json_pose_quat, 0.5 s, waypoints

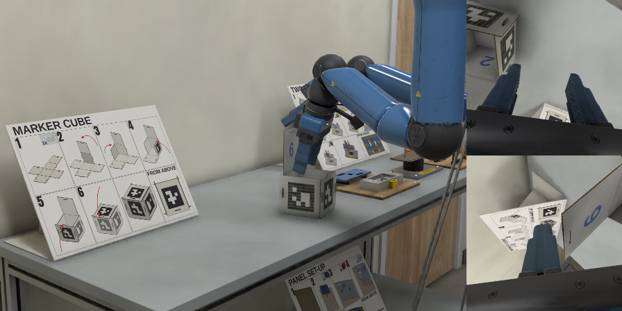R 533 -30 226, 64 53 -57, -61 -11 -79, 0. L 407 92 156, 28 -5 -96, -17 98 -10, 59. Base. Camera -357 1412 496, 58 -79 -21, -81 -59 0
{"right": {"position": [0.533, -0.030, 0.226], "rotation": [0.447, -0.733, 0.496, -0.132], "gripper": 0.000}, "left": {"position": [0.407, 0.092, 0.156], "rotation": [0.141, -0.092, 0.985, -0.036], "gripper": 0.059}, "base": [0.000, 0.000, 0.000]}

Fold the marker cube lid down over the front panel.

{"right": {"position": [0.489, -0.035, 0.206]}, "left": {"position": [0.391, 0.124, 0.162], "rotation": [0.163, -0.096, 0.980, -0.054], "gripper": 0.060}, "base": [0.000, -0.001, 0.001]}
